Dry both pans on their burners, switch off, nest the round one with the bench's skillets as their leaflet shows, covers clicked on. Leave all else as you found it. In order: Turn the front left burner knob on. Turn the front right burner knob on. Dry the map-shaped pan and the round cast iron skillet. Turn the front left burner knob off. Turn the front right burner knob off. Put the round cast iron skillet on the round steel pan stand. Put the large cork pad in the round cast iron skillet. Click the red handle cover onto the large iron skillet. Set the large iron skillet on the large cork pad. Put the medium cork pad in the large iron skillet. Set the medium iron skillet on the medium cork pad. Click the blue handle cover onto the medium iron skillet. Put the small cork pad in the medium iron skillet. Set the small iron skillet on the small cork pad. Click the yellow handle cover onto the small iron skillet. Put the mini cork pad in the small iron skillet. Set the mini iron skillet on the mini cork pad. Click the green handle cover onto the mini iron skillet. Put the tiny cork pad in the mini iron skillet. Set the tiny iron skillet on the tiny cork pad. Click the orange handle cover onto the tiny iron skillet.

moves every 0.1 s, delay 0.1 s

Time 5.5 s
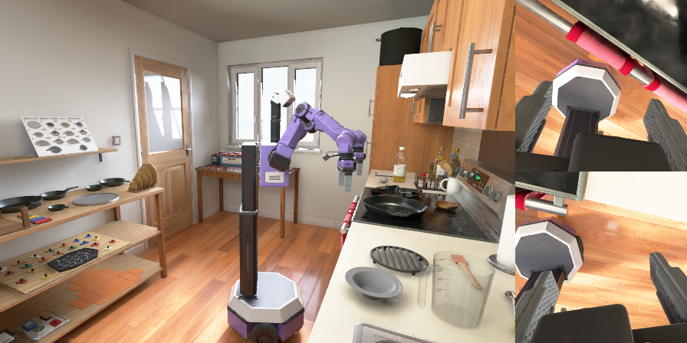C511 R600579563500600500496500400094e564492632 L653583672500600500496500400094e590511725

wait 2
L502501503
L506502506499500498500e504501508
L511505511498500497500e507503516
L516507516498500496500e510506524
L522509522497500494500e513508530
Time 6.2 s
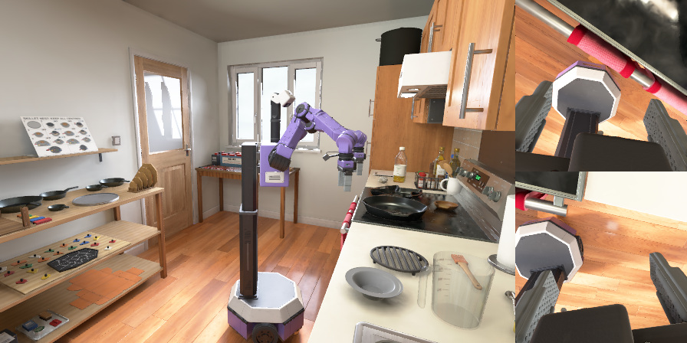C511 R600579563500600500496500400094e564492632 L654583674501600499496499400094e591511727

L527510526496501492500e515511537
L532511530495501489500e515514544
L537510535493500487500e515518551
L542509539492500484500e513522557
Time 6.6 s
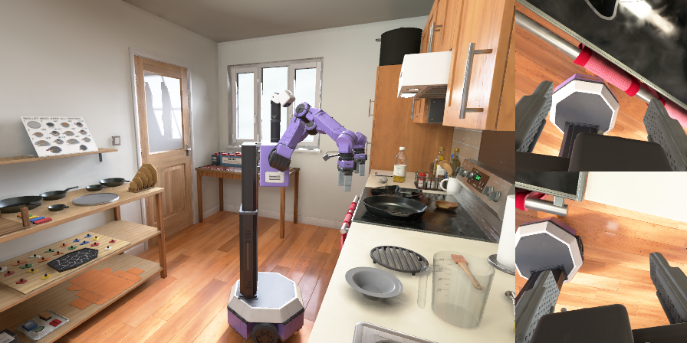C511 R601579563500600500496500400094e564492632 L662586681509600495495496400094e595514737

L546506544491500481500e511526561
L549502549491499478500e506529564
L552498555491498475500e501533567
L553492561491497472500e495536568
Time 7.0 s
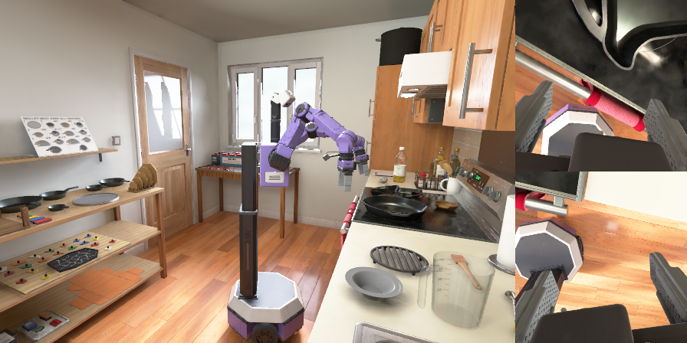C511 R601579563500600500496500400094e564492632 L676589694527595487493488401094e599522756

L552486568492496470500e489538567
L548480576494496468500e482538566
L543474583496495467500e475537563
L536469588499494467500e469534559
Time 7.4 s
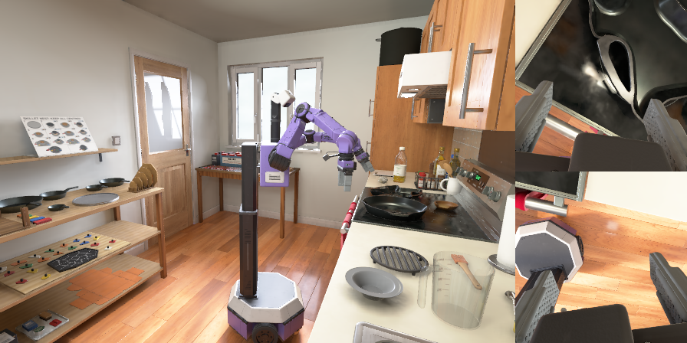C511 R601579563500600500496500400094e564492632 L692585713554582480492481402094e597533776

L529465591501493468500e466533553
L520463591503493469500e463529548
L512462588506493471500e462527542
L504463582508494473500e463523536
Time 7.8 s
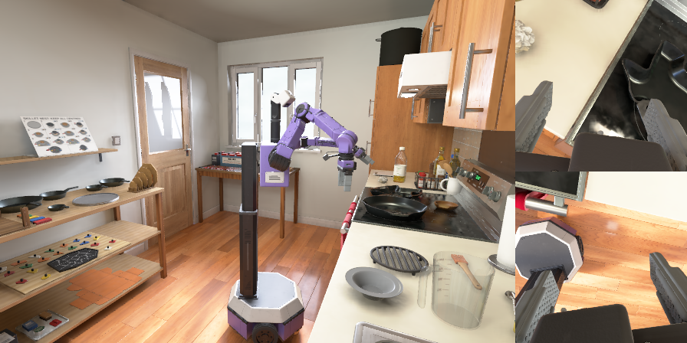C511 R601579564500600500496500400094e564492632 L703574744582555485492484402094e584545797

L498465574509494476500e465520530
L494469564509495480500e469516524
L493474552508495484500
L493480539506496488500
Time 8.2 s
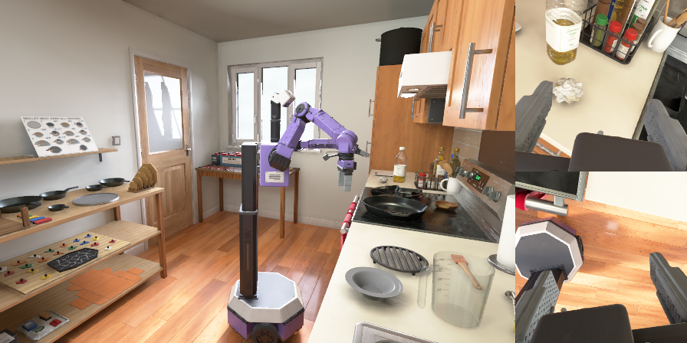C511 R600579564500600500496500400094e564492632 L703564765593536493495493400094e576550804

L495486526504498492500
L497492515
hold
L499499502501499499500
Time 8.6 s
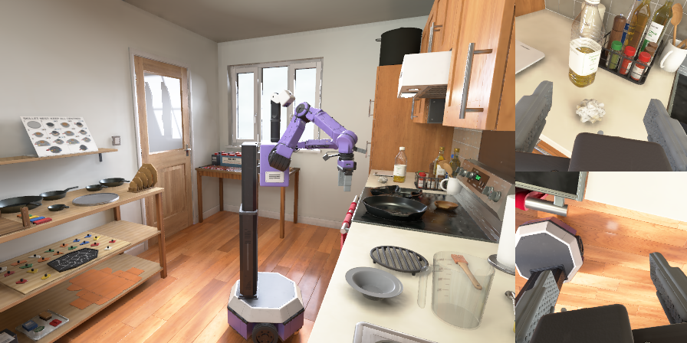C511 R600579564500600500496500400094e564492632 L702559776597526498498499400094e570552808

hold
L500500500
L500500500500500500500
hold
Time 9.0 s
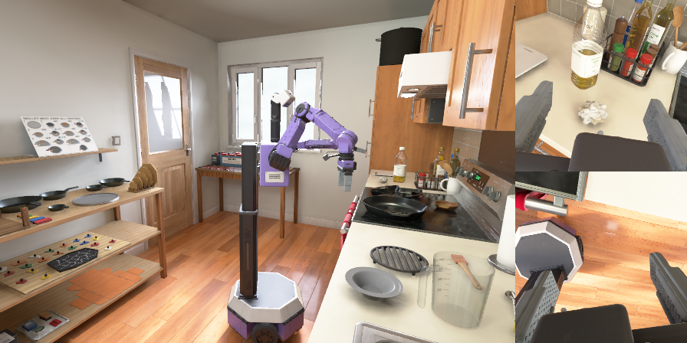C511 R600579564500600500496500400094e564492632 L701559776597525498498500400094e570552808

hold
R500502499499501501500e500501499
R501505498498502503500e500500496
R503509496496503505500e500500493
R506512495493504507500e500499489
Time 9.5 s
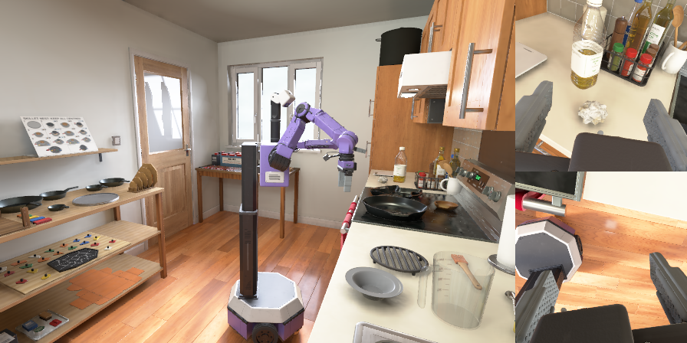C511 R601580563498600498494498400094e564492631 L701559776597525498498500400094e570552808

R510514494491504507500e500499486
R515516493488505507500e500498483
R522516493486504504500e500498480
R530516494484503501500e500498478
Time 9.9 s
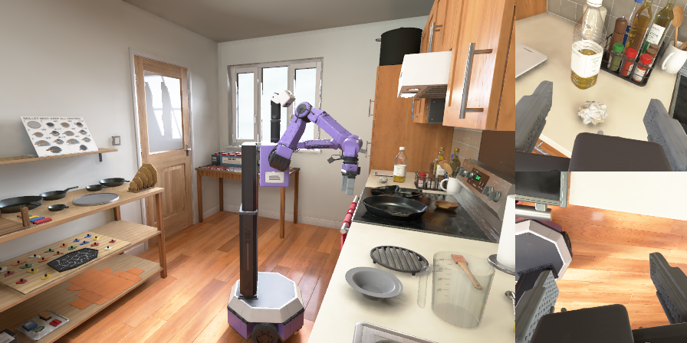C511 R604584561490599489490488401094e564492628 L701559776597525498498500400094e570552808

R539515496483501497500e499499476
R548513501483499492500e498499474
R555511507484498487500e497499472
R561507514486496482500e495499470
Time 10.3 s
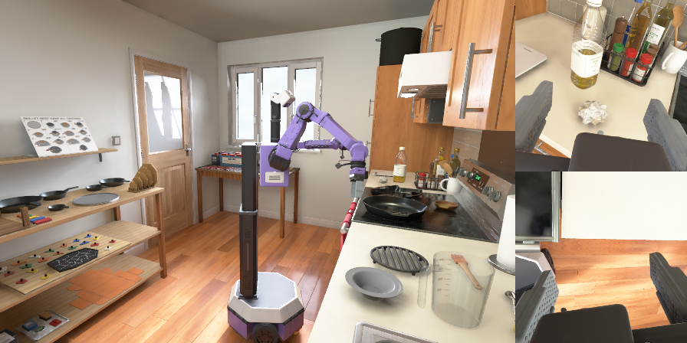C511 R616589560492596472488471405094e564491620 L701559776597525498498500400094e570552808

R566503522490494478500e494500469
R570497531494492474500e493501468
R573491540498491471500e493502468
R573484549502490469500e492503469
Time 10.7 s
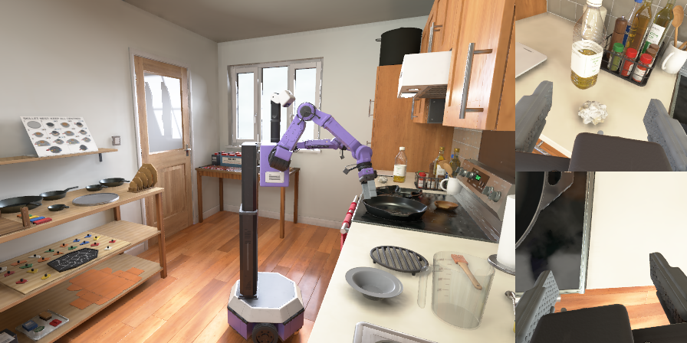C511 R636590566515591461486463408094e563491611 L701559776597525498498500400094e570552808

R571476556506489468500e492504470
R566468561509489468500e491504471
R559462564512489469500e491505473
R551458563514489471500e491505475
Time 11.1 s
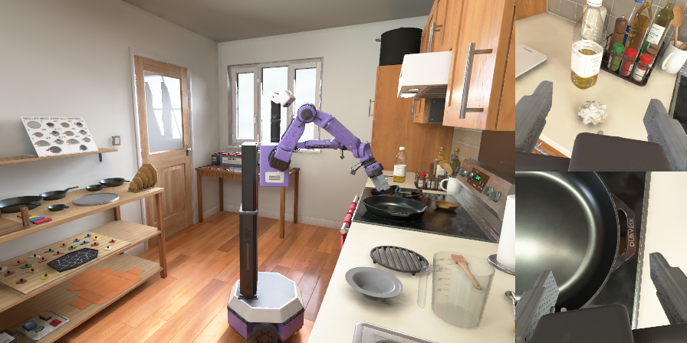C511 R660582586551581471486475404094e561493599 L702559776597525498498500400094e570552808

R542456560515489474500e492505478
R533457554514489477500e492504480
R525461546513491481500e493504484
R518467537511492485500e495503487
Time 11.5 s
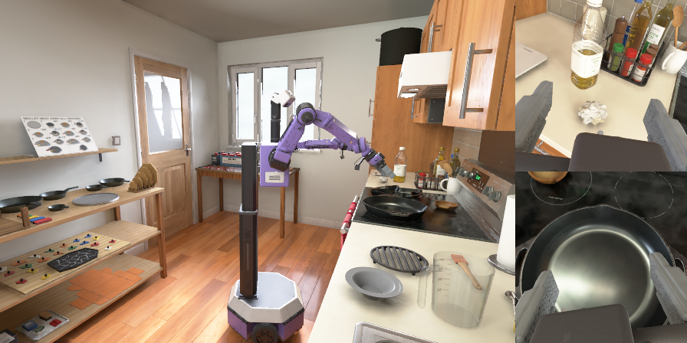C511 R671570601571569487491490401094e559494594 L701559776597525498498500400094e570552808

R512475527508494489500e496503490
R507483517505496493500
R503491509
R501496504
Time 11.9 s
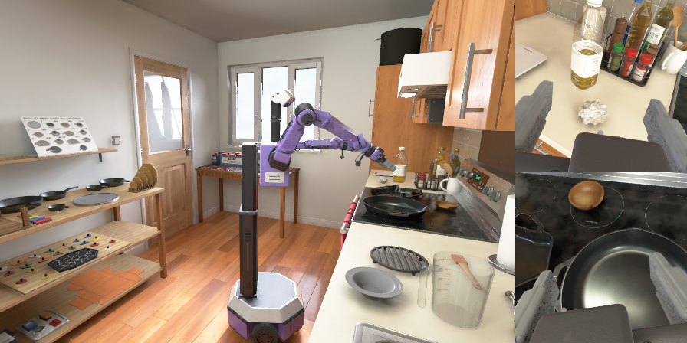C511 R675563610579561497497500400094e558495591 L701559776597525498498500400094e570552808

hold
hold
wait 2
Re501507486
Re502519470
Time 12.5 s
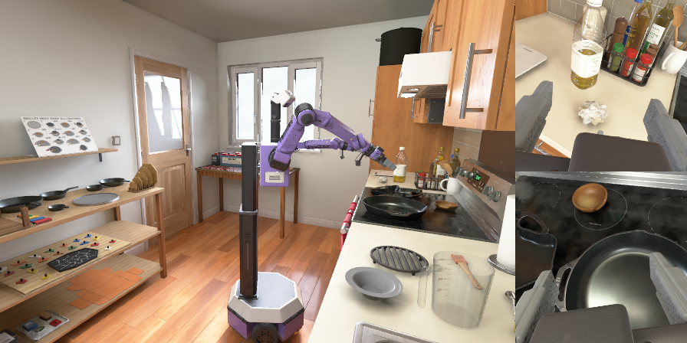C511 R675562611580560498497500400094e557495591 L701559776597525498498500400094e570552808

Re504530456
Re506538451
Re507543453
Re508546457
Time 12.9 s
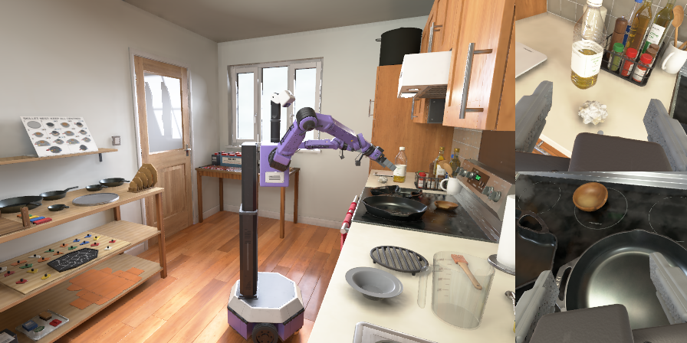C511 R675562611579561498498500400094e558502580 L701559776597525498498500400094e570552808

Re508548462
R500499499e509547468
Re509546473
Re509544478
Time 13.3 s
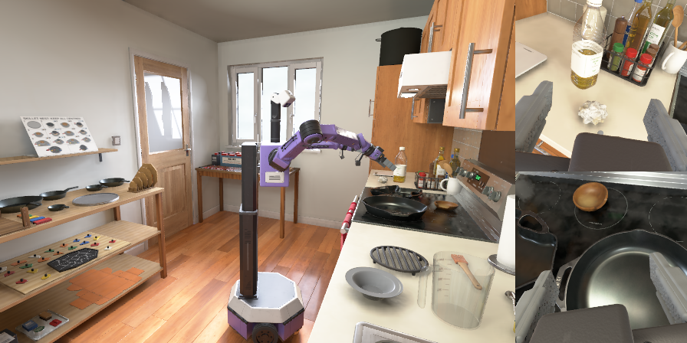C511 R675562611580561498498500400094e561516568 L701559776597525498498500400094e570552808

Re508542482
Re508540486
Re508539489
Re508536492
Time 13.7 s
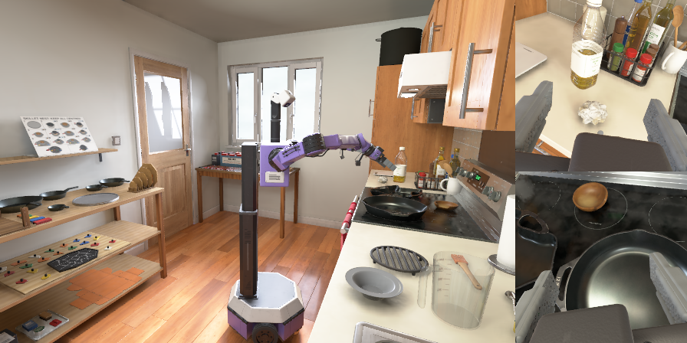C511 R675562611580561498498500400094e564530562 L701559776597525498498500400094e570552808

R500500498e508535494
Re505525496
hold
hold
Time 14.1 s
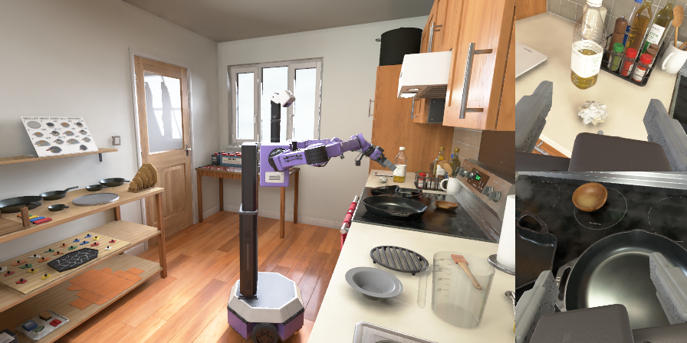C511 R675562611580561498497500400094e567540559 L701559776597525498498500400094e570552808

hold
hold
hold
R515498513500500493460 L500500500500500500460
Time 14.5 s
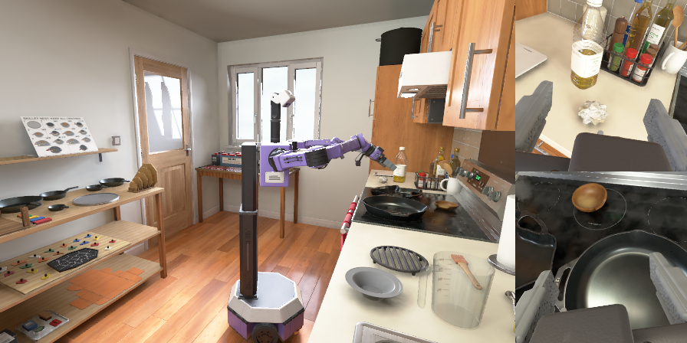C511 R675562611580560498497500400094e567542559 L701559776597525498498500400094e570552808

R531496526500500485460 L500500500500500500460
R544494538499499479460e533505522 L500500500500500500460
R549493544499499477472 L501501501500500500476
R549493546499499476500
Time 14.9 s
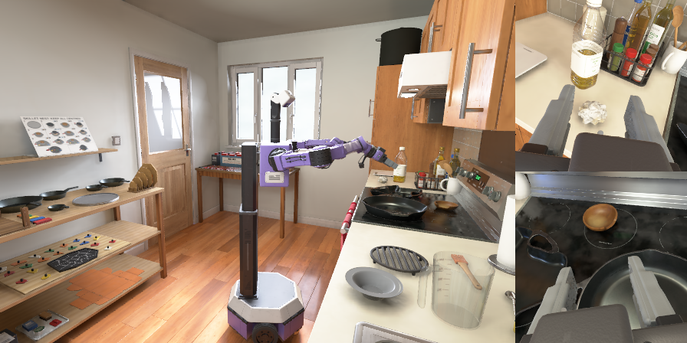C511 R686561619589546498497500400030e575542565 L701559776597525498498500400030e570552808

R546493544500499476500
R532495532500499482500
R518497519
hold
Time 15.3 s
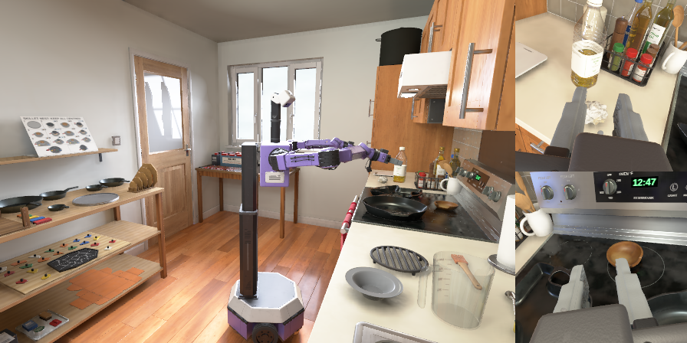C511 R698559630596527498498500400030e585545573 L702559776597525498498500400030e570552808

hold
hold
hold
hold
R500505501e500508500 L500505500e500505500
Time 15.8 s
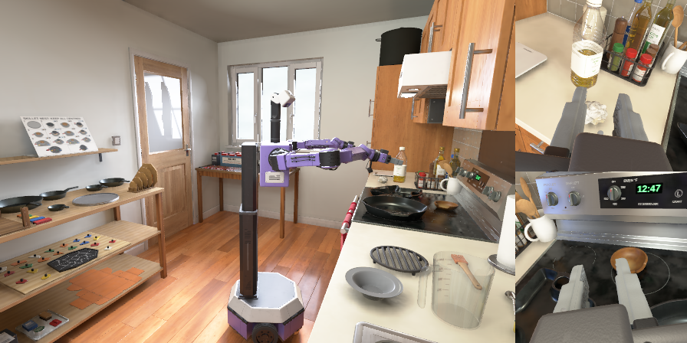C511 R699559631597525498498500400030e585545574 L702559776597525498498500400030e570552808

R500513500e500516500 L499513500e500513500
R500523500e500525500 L499523500e500523500
R500529500e500530500 L500529500e500529500
R500530500e500531500 L501530500e500531500
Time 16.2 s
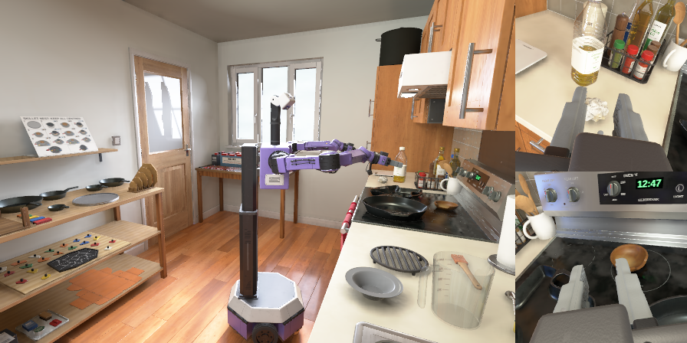C511 R699563631597525498498500400030e585549574 L701564776597525498498500400030e570555808

R500525500e500526500 L500525500e500526500
R500516500 L500516500e500516500
Le500508500
hold
